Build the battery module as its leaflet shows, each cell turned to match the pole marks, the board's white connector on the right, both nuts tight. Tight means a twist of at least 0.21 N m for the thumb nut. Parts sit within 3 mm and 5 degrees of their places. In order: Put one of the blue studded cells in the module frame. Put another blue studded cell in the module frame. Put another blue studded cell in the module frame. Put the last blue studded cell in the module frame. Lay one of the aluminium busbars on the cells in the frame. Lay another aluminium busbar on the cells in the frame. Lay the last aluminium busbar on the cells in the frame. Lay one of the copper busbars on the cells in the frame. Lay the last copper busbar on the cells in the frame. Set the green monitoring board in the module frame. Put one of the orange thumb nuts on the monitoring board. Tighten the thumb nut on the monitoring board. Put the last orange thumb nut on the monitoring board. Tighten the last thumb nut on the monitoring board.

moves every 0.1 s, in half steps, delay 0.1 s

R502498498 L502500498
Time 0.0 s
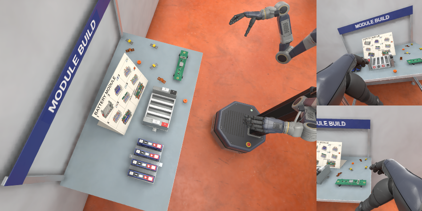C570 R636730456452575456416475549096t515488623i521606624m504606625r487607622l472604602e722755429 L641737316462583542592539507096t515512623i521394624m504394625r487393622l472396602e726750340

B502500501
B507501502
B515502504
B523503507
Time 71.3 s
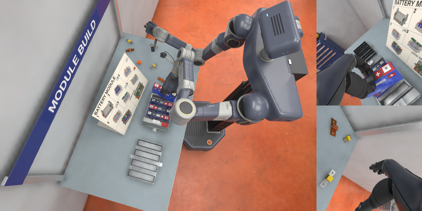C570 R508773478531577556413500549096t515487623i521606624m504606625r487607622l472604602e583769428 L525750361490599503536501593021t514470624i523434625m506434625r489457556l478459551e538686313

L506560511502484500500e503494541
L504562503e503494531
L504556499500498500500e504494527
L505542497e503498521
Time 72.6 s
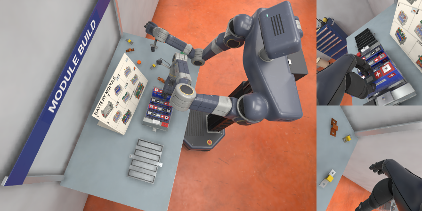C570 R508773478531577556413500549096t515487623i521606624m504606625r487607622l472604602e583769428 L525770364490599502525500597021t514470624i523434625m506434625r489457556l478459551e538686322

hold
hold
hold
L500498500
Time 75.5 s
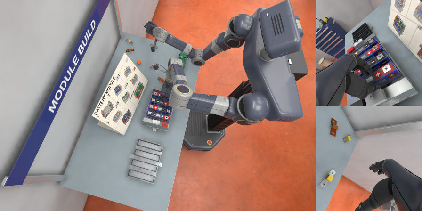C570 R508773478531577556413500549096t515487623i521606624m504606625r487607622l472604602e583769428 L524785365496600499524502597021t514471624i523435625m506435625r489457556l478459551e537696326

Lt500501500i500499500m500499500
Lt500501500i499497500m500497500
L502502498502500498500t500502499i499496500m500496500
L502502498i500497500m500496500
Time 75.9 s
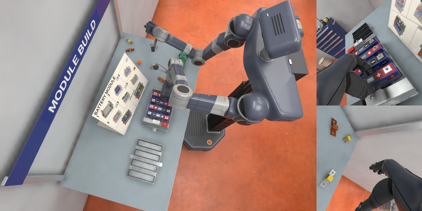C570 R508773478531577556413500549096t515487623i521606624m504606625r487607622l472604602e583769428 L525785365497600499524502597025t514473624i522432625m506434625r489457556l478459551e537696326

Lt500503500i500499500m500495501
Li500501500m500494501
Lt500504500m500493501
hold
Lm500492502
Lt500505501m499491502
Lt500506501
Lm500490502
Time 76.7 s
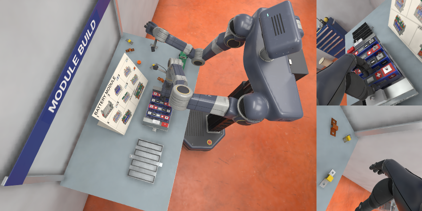C570 R508773478531577556413500549096t515487623i521606624m504606625r487607622l472604602e583769428 L524785365497600499524502597026t514473624i522432625m505433624r489457556l478459551e537696326

Ri499500500m500493500r500499500
Ri497500500m500467494r500480501l501492504 Lt501507501m500490503
Ri496500500m501445473r501448487l503463506 Lm500489503
Ri496500499m502451457r502438457l507439486 Lt501508501
Ri497500500m502474462r502460448l506448460 Lm500489503
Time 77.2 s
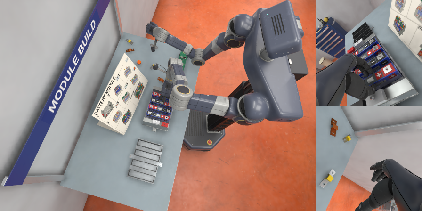C570 R508773478531577556413500549079t515487623i518605624m505558608r488565615l474577609e583769428 L524784365497600499524502597026t514473624i522432625m506432624r489457556l478459551e537696326

Rr502488463l504475456 Lm500488503
Rm500498493r501499488l500497475 Lt500509500
Rm500500495r500500498l500500492 Lm500488503
R502500498t500504501i500497501m500500496r500500497l500501495 L502504498t500510501m501487503
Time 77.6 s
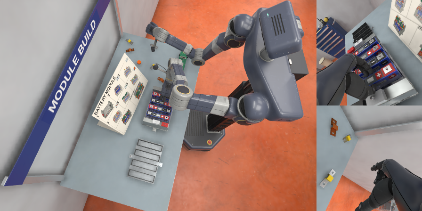C570 R508773478531577556413500549072t515488623i515605624m506543578r490540569l478538564e583769428 L524784365497600499524502597026t514473624i522432625m506432625r489457556l478459551e537696326

R502508498t500512502i500488502 L502498498
R502518498t500513501i500484501 L502488498t500511501
R503534496t500513500i500487500 L501474492500504498500m500488502
R503548496500498500500t500510500i500490500 L499464484501510496500m500492501
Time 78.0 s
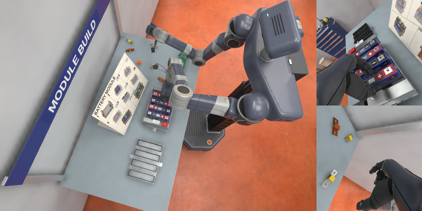C570 R508776478531577556413500549052t516500625i515590626m506544575r490540566l478539560e584769428 L524782364497600499524502597035t514478624i522432625m506425627r489457556l478459551e537695326

R503558496t499512500i499488500 L490460464497524493500t500501500m500502499r500500501l500500501e501458460
R505566497500498500500t500513500i500488500 L481464444496538489500t500494500i501500500m500510498r500500503l501501504e503452446
R505562497500498502500t500511500i500489500 L474474425492550485500t501493500m500511498r500501504l500501503e506454428
R503554496500498502500t500509500i500495500 L468484410489558482500t501494500r500502506l501502505e510460416
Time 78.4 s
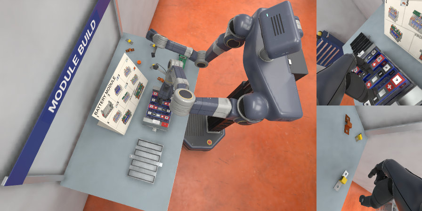C570 R509790478531577556412501548030t515515625i515576626m506543575r490540566l478539559e589772426 L521774355503600497545502589036t514480624i523432625m506426626r490458558l478459553e537687317

R502540498t500509500i500495500 L467490405487562482500r500502505l500500503e516462415
R502524498t500501499i500494499 L467492405485564483500r500499503l500499503e521472410
Rt501514496i502480495m500500497r500501498l501500498 L469492406482566487500r500500502l500500502e526486403
R502502498t500504499i500496499m500500499r500501500l501500500 L469492406482566489500r500500502e531502398
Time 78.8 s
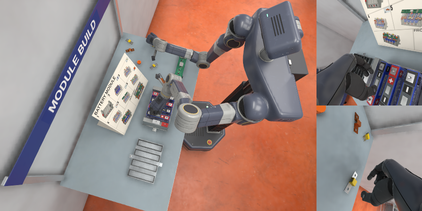C570 R509798478530577556412500547018t515523624i515568625m506543574r490540566l478539559e592773425 L513772334512598482582501558030t515476624i523432625m506431625r490459564l478460557e541679298

Rt501516497i502488497m500500498r500500498l500500499 L469492406479564491500e539504397
Rt500495502i499509503m500500502r500500501l500500501 L471494406479564492500l501500501e548502405
Rt499494502 L474494413480562497500r500501501l501500501e555504410
Ri498509502 L483494442486540500500e541504438
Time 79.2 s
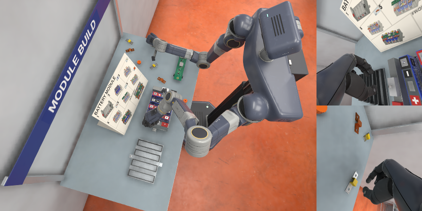C570 R509798478530577556412500547007t516531623i516563625m506543573r490540565l479539559e592773425 L506771313504593463599500512029t515475624i523432625m506431625r490459565l478460559e550678276

L495496479l500501501
Rt500499500
L501500504500500500500
hold
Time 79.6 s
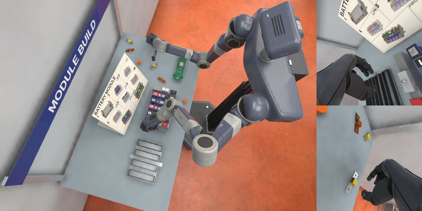C570 R509798478530577556412500547015t515526624i515568625m506543575r490540566l479539559e592773425 L504770308499591459600501500029t515475624i523432625m506431625r490460566l478461560e555679268

hold
Le503530484
Le510560463
Le512572463
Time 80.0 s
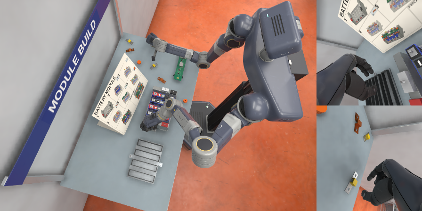C570 R509798478530577556412500547015t515526624i515568625m506543575r490540566l479539559e592773425 L504770308500591459600500500029t515475624i523432625m506431625r490460566l478461560e556685264

Le513572468
R502498500 Le514578474
Le518578479
Le516580486
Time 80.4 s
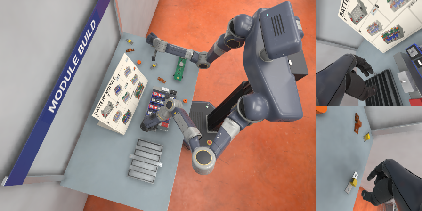C570 R509798478530577556412500547015t515526624i515568625m506543575r490540566l479539559e592773425 L504770308500591459600500500029t515475624i523432625m506431625r490460566l478461560e558697259

Le520590489
L502500498500502500500e521580495
L499498492498508502500e519544495
R502498502500498500500 L499498484496514501500
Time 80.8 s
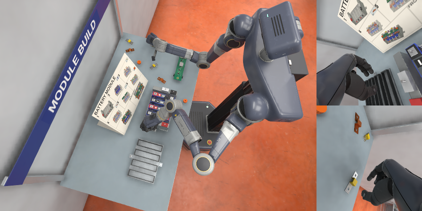C570 R509798478530577556412500547015t515526624i515568625m506543575r490540566l479539559e592773425 L504770307499591459600500499029t515475624i523432625m506431625r490460566l478461560e563714256

L493498470492522501500
L488498460490528500500
L487496453489532502500
L488496451489534502500
